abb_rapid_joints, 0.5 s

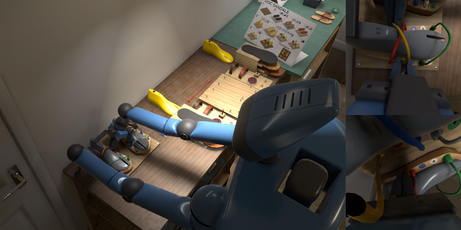R joints -12 64 29 27 -81 -65, 742 30 882, 10 47 -87, -97 24 2, 7. L joints 2 60 36 28 -100 -94, 715 135 878, -5 -46 -89, -99 10 1, 16. Torso joints 554. Base. Camera -119 680 2285, 40 -54 -75, -80 -60 0
T_ROB_R: MoveAbsJ [-12.4,63.8,29.2,26.5,-81.4,-64.8], vmax, fine, tool0;
T_ROB_R: g_MoveTo 7.1;
T_ROB_L: MoveAbsJ [2.0,60.5,35.9,27.6,-100.0,-93.7], vmax, fine, tool0;
T_ROB_L: g_MoveTo 16.2;
Set_torso [554.3];
Set_base [0.0,0.0,0.0];

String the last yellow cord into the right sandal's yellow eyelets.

T_ROB_R: MoveAbsJ [-12.6,59.2,39.8,25.9,-85.3,-62.7], vmax, fine, tool0;
T_ROB_R: g_MoveTo 16.2;
T_ROB_L: MoveAbsJ [2.0,60.2,36.7,27.7,-100.9,-93.5], vmax, fine, tool0;
T_ROB_L: g_MoveTo 15.5;
Set_base [0.4,0.2,0.0];
